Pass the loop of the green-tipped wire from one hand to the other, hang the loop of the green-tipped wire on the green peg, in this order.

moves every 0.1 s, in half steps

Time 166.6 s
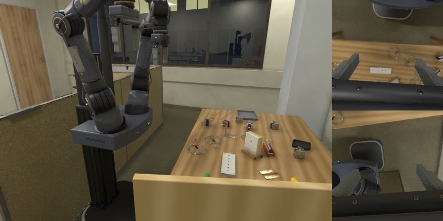C520 R471510427500600500466500406110e409484462 L497527494500600500534500594110e479483569

R499498504 L499498502
B505499501
B518495502
R503500499 B533491503
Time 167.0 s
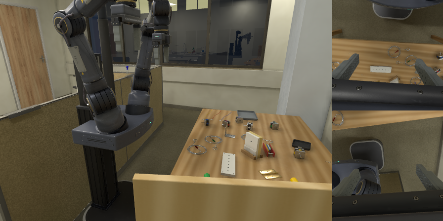C520 R474509426500600500466500406110e412484461 L500527492500600500534500594110e481483567

B543488504
B544488505
L499500502 B535491504
B517496502
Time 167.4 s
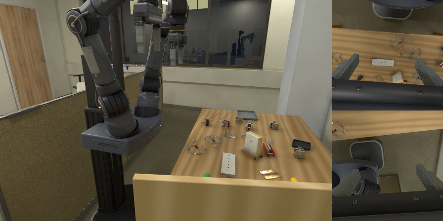C520 R491510415499600501467500405110e427484450 L516528482499600501532500595110e495483557

hold
hold
hold
hold
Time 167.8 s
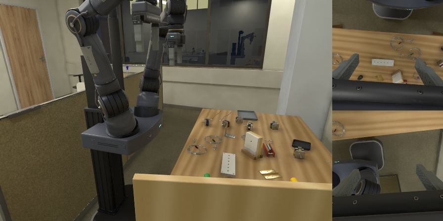C520 R490510416500600500467500406110e428484450 L515527483500600500533500595110e496483557

hold
hold
hold
L507514505500494500500
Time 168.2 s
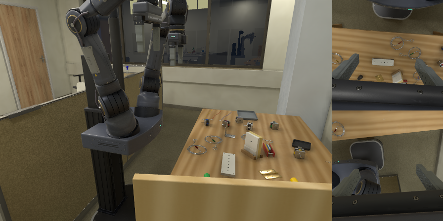C520 R490510416500600500467500405110e428484450 L515528483500600500532500595110e496483557

L521532506500486500500
L537556510500474500500
L549574513500466500500
L555584517500464500500
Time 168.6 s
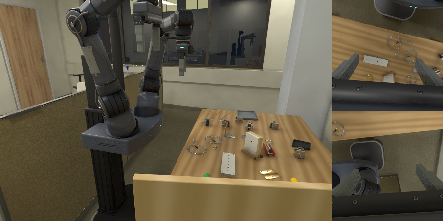C520 R490510416500600500467500405110e428484450 L524540484499600501513499599110e497484558

L559588519498462499489
L558590521498462499500
L558588523501462498478
L558586523501462498500
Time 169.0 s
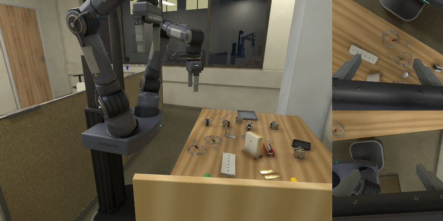C520 R490510416500600500467500405110e428484450 L536559488500600501485499599095e501485557

L560588523498462499475
L557590524498462499500
L556590526500462500489
L554588527501462498500
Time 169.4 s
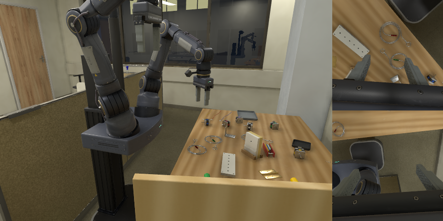C520 R490510416500600500467500405110e428484450 L549579493499600500459499591066e507487552

L550588526499462497489
L550592526499462497500
L549592523498462499500
L545590522500462500500
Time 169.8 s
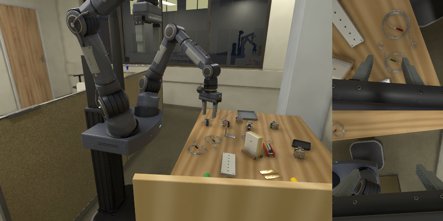C520 R490510416500600500467500405110e428484450 L559598498500600500435500576055e515492545

L541590522500462500500
L538588519499462497500
L534588518499462497500
L528584515498464499500
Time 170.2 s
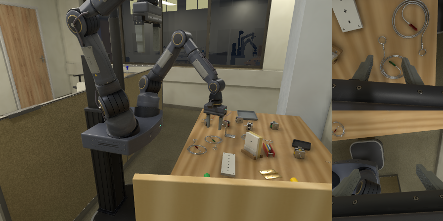C520 R490510416500600500467500405110e428484450 L567617502500600500417500555055e525500536

L521580512498466499500
L515568510500472500500
L509544505500480500500
L503520503
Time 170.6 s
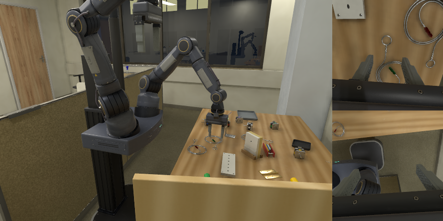C520 R490510416500600500467500405110e428484450 L570630503499600500408499539055e531508531

L501506503
hold
hold
hold
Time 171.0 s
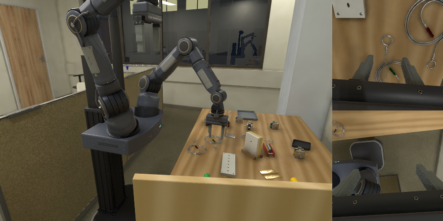C520 R490510416500600500467500405110e428484450 L570630503500600500408500539055e532509530

hold
L497498501
hold
hold
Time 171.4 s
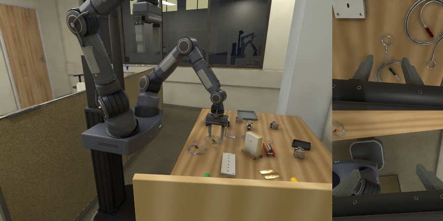C520 R490510416500600500467500405110e428484450 L570630503500600500408500539055e532509530

L499498502
hold
hold
L499512502501498498467
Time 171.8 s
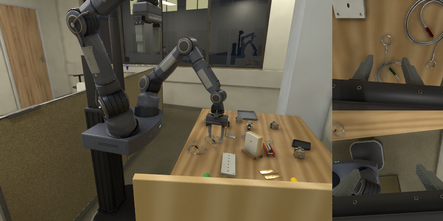C520 R490510416500600500467500405110e428484450 L570630503500600500408500539055e532509530

L500526500501496498463
L501540498500496500500
L503544499500496500500
L500540500
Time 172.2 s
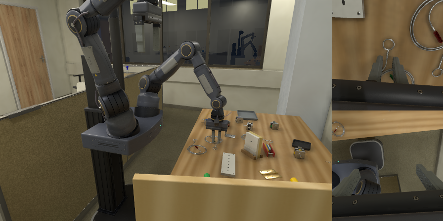C520 R490510416500600500467500405110e428484450 L571639503500600500407500536018e534514527

L499534502
L499524502498500499500
L499516502
L499508502
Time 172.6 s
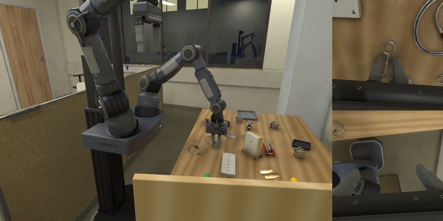C520 R490510416500600500467500405110e428484450 L571643503500600500407500536018e537517525

hold
hold
L497498501500500500482
hold
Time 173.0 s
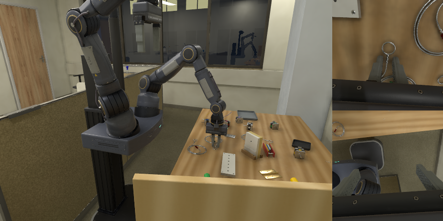C520 R490510416500600500467500405110e428484450 L571644503500600500407500536018e537518525

hold
hold
hold
hold
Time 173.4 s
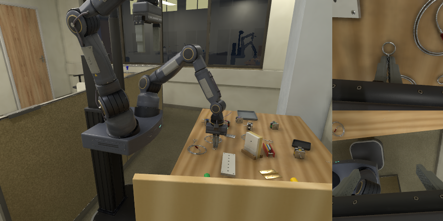C520 R490510416500600500467500405110e428484450 L571644503500600500407500536004e537518525

hold
hold
R503502503501496496500 L500480500
R509506505504494495500 L498458499
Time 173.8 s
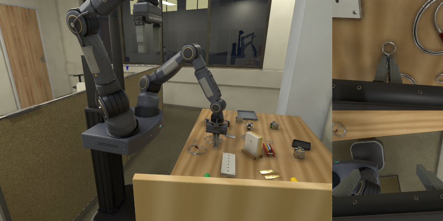C520 R491510416501600501469501405110e428484450 L571641503500600500407500536004e536517526

R517510507508490490500 L496430494499500502500
R523512507510484487493 L493410491498502506500
R525512508510482485500 L491396484491504512500
R528512506511482483479 L486394475486508520500
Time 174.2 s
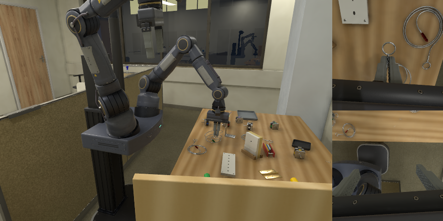C520 R496513417510599509480510403110e428484450 L569622500495600496408497538004e530507532

R528510506511482483500 L483400467484510526500
R528510505509482482464 L481400460480512529500
R529510503509482482500 L478402453478512530500
R528510500509482482479 L477406448478512530500
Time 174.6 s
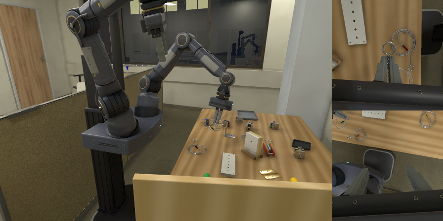C520 R502515417520596518495519402067e429484449 L565602491474595483413485547004e530503542

R528510500507482481500 L475412443476510529500
R528508500507484481485 L472416440476510529500
R527506502507484481500 L471420437476510527500
R528508500506484479500 L469420432475510527500
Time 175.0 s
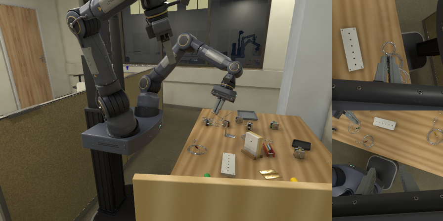C520 R508517417530592526510524404046e430485447 L560584478454584471421477557004e532504543

R528508500505484481500 L469426432475510527500
R527508502505484481500 L469428432475510527500
R529508503506484479500 L466430427473508526500
R527508502506486479500 L465432424473508526500
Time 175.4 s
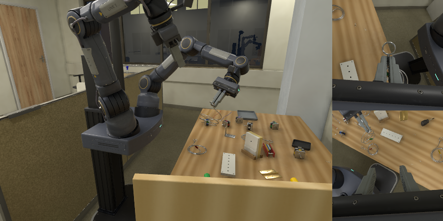C520 R515520417540585534525526407046e431485445 L554570463438568460429475566004e536509540

R527508502504486478500 L464432426473506526500
R529510503504486478500 L465434424473506526500
R530510505504486478500 L463436425471506525500
R529510507502486477500 L463438425471506525500
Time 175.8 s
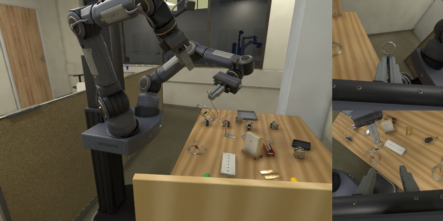C520 R521522417549577542538524411046e432485443 L546556446425546452438476575004e539515534

R529512509502486477500 L464440428471504525500
R528512511502488477500 L463442430472504523500
R527514513502488477500 L464442432472502523500
R526514515502488477500 L464444439472502523500
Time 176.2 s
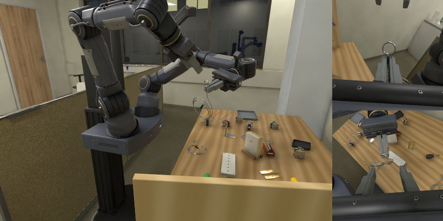C520 R527525419556568548550518415046e433486441 L539544431418523448443482580004e541522526

R521512512503490482500 L471456452478500519500
R515508510501494487500 L480470469484500513500
L490484487
hold
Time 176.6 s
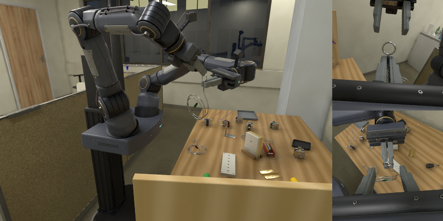C520 R530527420559563550554515417046e434486440 L536539425416511446445485582004e541526522

hold
L499498504
hold
hold
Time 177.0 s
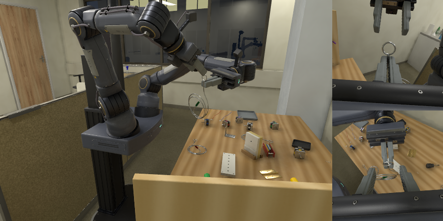C520 R530527420559563550554515417046e434486440 L536539425417512446445485582004e541526522

R498498506
hold
R498496506
hold
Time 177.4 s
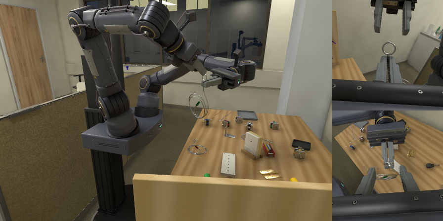C520 R530527420559563550554515417046e434486440 L536539425417512446445485582004e541526522

hold
hold
R500500504500500500491
R508508507
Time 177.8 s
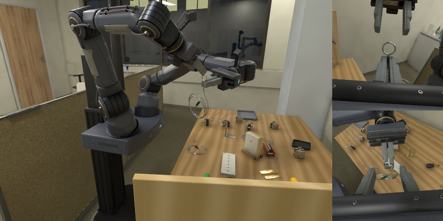C520 R531527421559563550554515417046e434486440 L536539425417512446445485582004e541526522

R518518514501498498500
R526526521
R527526525
R521522523
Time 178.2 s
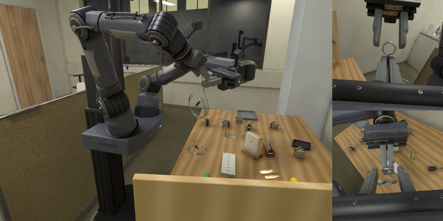C520 R536532424559562551555515418037e436486437 L536539425417512446445485582004e541526522

R513514516
R507508509
hold
hold
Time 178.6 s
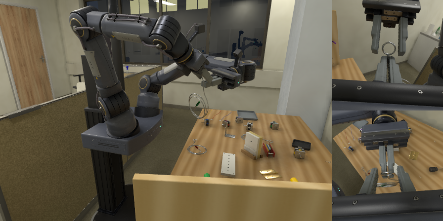C520 R538534425559562551555515418037e437487436 L536539425417512446445485582004e541526522

R497496503500500500463
hold
hold
hold
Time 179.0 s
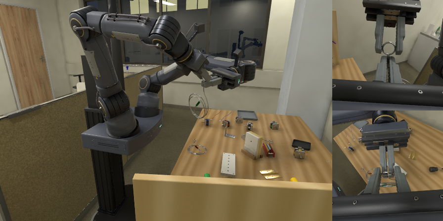C520 R537534425559562551555515418025e436487437 L536539425417512446445485582004e541526522

hold
hold
hold
hold
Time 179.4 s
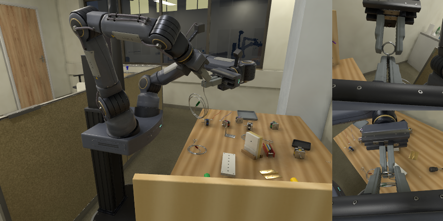C520 R537534425559562551555515418025e436487437 L536539425417512446445485582004e541526522

L499498504500500500512
hold
hold
hold
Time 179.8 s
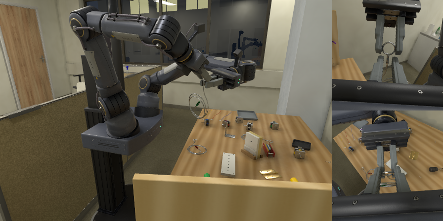C520 R537534425559562551555515418025e436487437 L536539425417512446445485582016e541526522

hold
hold
R499498502 L506498511
L521496523
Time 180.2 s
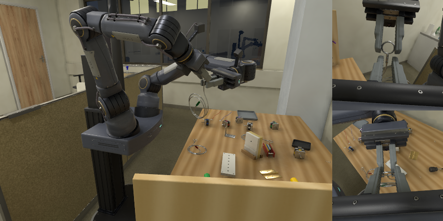C520 R537534425559562551555515418025e436487437 L537539427416512446445485582016e541526522

R500498489498506499500 L537496536
R502496473496514499500 L547496550
R502496451496524499500 L543496549500500500512
R502496434494534500500 L526496534
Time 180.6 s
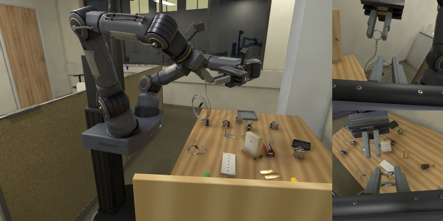C520 R538533418565563542545513411025e436486437 L546538435417512446445485582016e544527527

R500498423494538500500 L509498516498502499523
R499498420494540500500 L501498509
R496500421494540500500 L500498504500500500515
R493500424491540501500 L499498504
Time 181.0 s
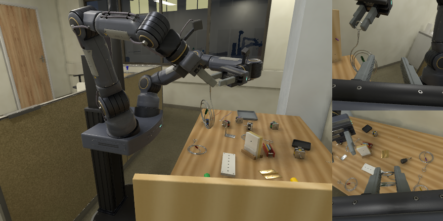C520 R538534400574565519517509402025e435486439 L547538436416512446445485582050e545528527

R490504425493540502500
R492506428493538502500
R489506429493538502500
R486506430493540502500
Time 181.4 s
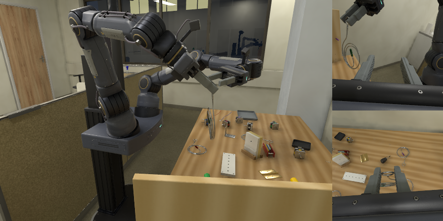C520 R536535384575566495489504401025e434486440 L547538436416512446445485582050e545527528

R485508430493540502500
R484508431494538504500
R480510430494540504500
R479510432494540504500
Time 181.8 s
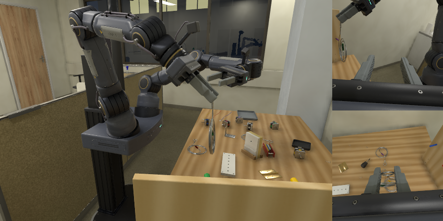C520 R533538369568567471462500408025e435486439 L547538436416512446445485582050e545527528

R479510434494540504500
R481510434494540504500
R480512436496538505500
R476512435496540505500
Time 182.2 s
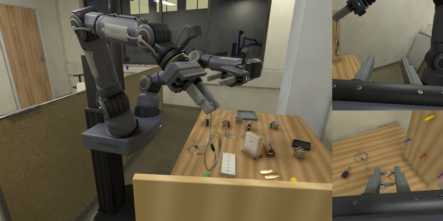C520 R529540355555568452438495422025e437487435 L547538436416512446445485582050e545527528

R476512435496540505500
R477510437496540505500
R477510437497540507500
R475510437497540507500e535520460
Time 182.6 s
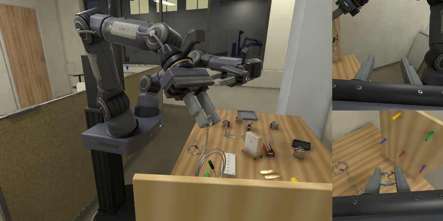C520 R524543341536569437419490443025e443489429 L547538436416512446445485582050e545527528

R477510437498540506500
R477508437498540506500
R480506441500540506500
R479506443500540506500
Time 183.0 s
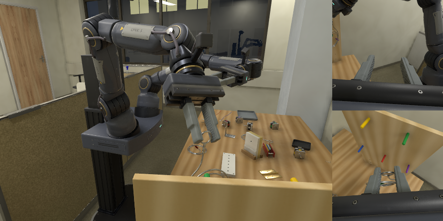C520 R520545328513570430406486468025e452494421 L547538436416512446445485582050e545527528

R482506441500538506500
R484504442500538506500
R487502450500534506500
R492500465499524504500
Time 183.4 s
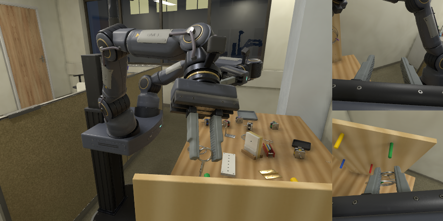C520 R517547316492571430402482493025e464502413 L547538436416512446445485582050e545527528

R493500480499514504500
R496498494499506502500
hold
R499496504
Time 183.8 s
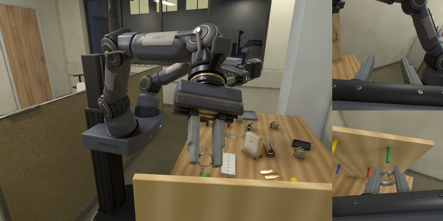C520 R517547314488570430402481497025e468506411 L547538436416512446445485582050e545527528

hold
hold
hold
hold
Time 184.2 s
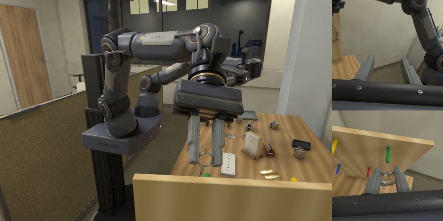C520 R517547314488570430402481497025e468506411 L547538436416512446445485582050e545527528

hold
hold
hold
R497502492
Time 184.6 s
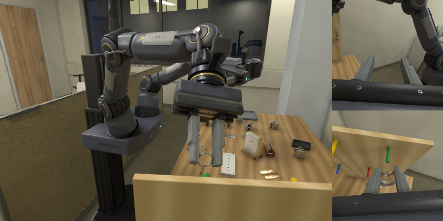C520 R517547314488570430402481497025e468506411 L547538436416512446445485582050e545527528

R495506479
R495508468
R496508466
R495504470
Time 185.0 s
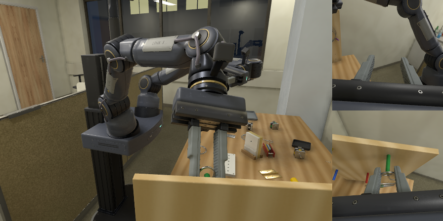C520 R516549307488570430402481497025e471510408 L547538436416512446445485582050e545527528

R495502474
R496504483
R497506490
R499504497
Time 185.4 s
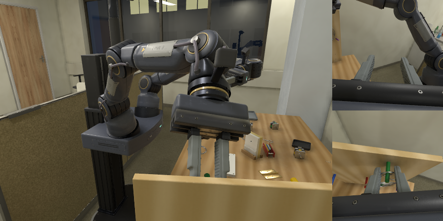C520 R516551303488570430402481497025e472514405 L547538436416512446445485582050e545527528

hold
hold
hold
hold
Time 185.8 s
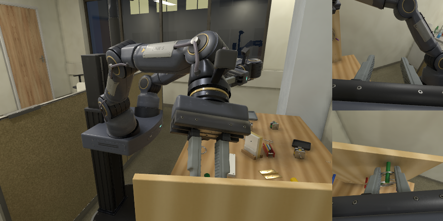C520 R516551303488570430402481497025e472514405 L547538436416512446445485582050e545527528

hold
hold
hold
hold
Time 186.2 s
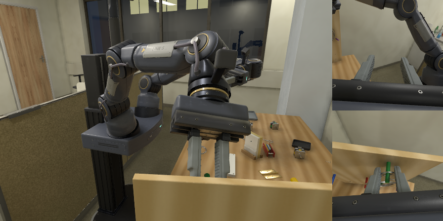C520 R516551303488570430402481497025e472514405 L547538436416512446445485582050e545527528

hold
hold
R499498504500500500513
hold
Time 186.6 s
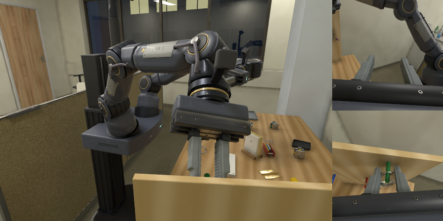C520 R516551303488570430402481497025e473514405 L547538436416512446445485582050e545527528

hold
hold
hold
hold
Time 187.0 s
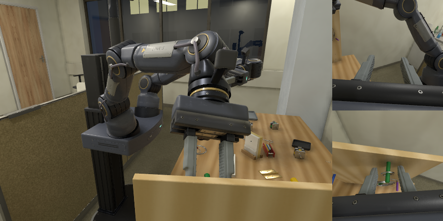C520 R516551303488570430402481497038e473514405 L547538436416512446445485582050e545527528

R499494508
R501484524
R504474545498500499516
R505468560
